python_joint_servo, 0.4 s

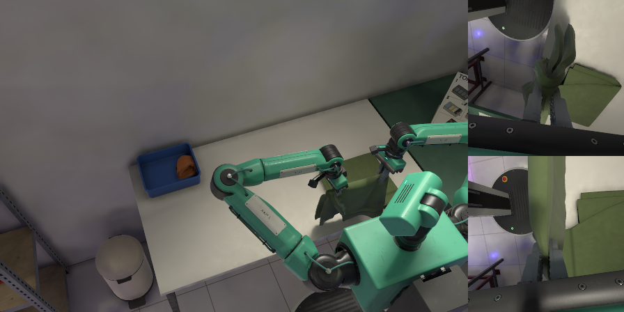R joints 102 57 -88 133 -65 83 -16, 376 -170 288, -15 24 -96, 99 7 -14, 10. L joints 108 30 -95 125 -68 70 7, 381 12 284, -13 -25 -96, 99 5 -15, 12. Torso joints 646. Base. Camera -292 649 1650, 56 -19 -80, -33 -94 -1
right.servo_j([1.783, 0.989, -1.532, 2.325, -1.140, 1.446, -0.283])
right.gripper.move(0.010)
left.servo_j([1.885, 0.528, -1.654, 2.190, -1.191, 1.217, 0.114])
left.gripper.move(0.012)
torso.move(0.646)
base.move(0.000, 0.000, 0.000)

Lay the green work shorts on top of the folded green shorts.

right.servo_j([1.792, 1.144, -1.541, 2.335, -1.119, 1.502, -0.426])
right.gripper.move(0.006)
left.servo_j([1.884, 0.385, -1.647, 2.122, -1.210, 1.182, 0.196])
left.gripper.move(0.006)
torso.move(0.645)
